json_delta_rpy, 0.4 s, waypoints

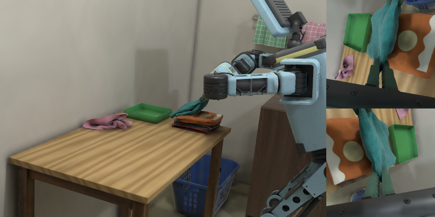R 489 -34 969, 64 22 -74, 76 -1 65, 7. L 485 93 968, 64 -22 -74, -76 -1 -65, 7. Base. Camera -135 2084 1461, 37 -89 -26, -91 -40 8

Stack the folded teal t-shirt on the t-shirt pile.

{"right": {"position": {"x": -24.3, "y": 2.5, "z": -24.3}, "rotation": {"roll": 0.1, "pitch": -1.6, "yaw": 0.2}, "grip": 0.04}, "left": {"position": {"x": -23.7, "y": 1.0, "z": -24.8}, "rotation": {"roll": 0.2, "pitch": -1.5, "yaw": 0.0}, "grip": 0.05}, "base": {"forward": 0.1, "left": 0.1, "turn_left": 0.0}}
